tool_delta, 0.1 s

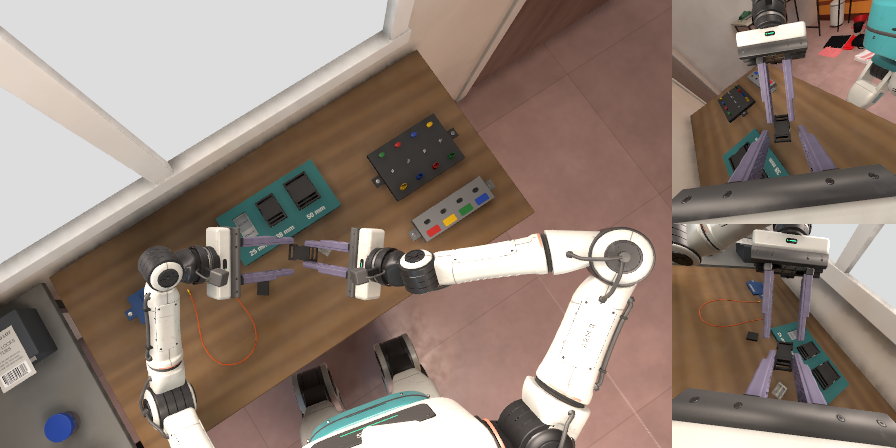R -51 1007 93, -75 64 18, 7 -19 98, 32. L -103 997 88, 75 64 14, 0 21 -98, 53. Base. Camera 1902, 0 99 15, 100 0 0

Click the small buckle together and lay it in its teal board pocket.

R510507529490499514468 L483505459 B500500500
